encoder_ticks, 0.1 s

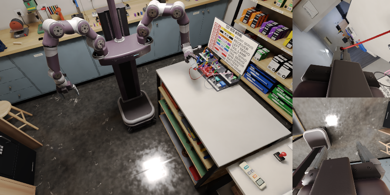R joints 60 26 33 99 0 23 -60, 238 -499 121, 0 0 -100, 0 -100 0, 94. L joints 56 30 49 91 -69 -76 -126, 457 413 218, 97 -19 -17, 2 73 -69, 11. Torso joints 781. Base. Camera 1163 -175 978, -61 17 -78, 36 93 -8
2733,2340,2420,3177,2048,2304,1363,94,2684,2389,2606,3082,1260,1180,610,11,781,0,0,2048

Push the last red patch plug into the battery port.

2733,2340,2420,3176,2048,2304,1363,94,2655,2376,2604,3122,1403,1188,729,0,781,0,0,2048
